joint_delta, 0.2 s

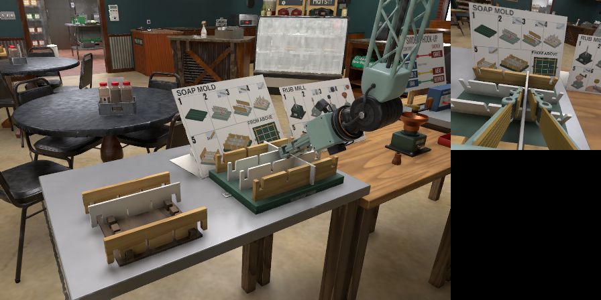R joints 21 44 128 156 47 4, 859 -211 96, 81 0 -58, 0 -100 0, 20. Torso joints 146. Base. Camera 117 481 510, 78 -49 -38, -52 -85 1

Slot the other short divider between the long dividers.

R502481498478482515500
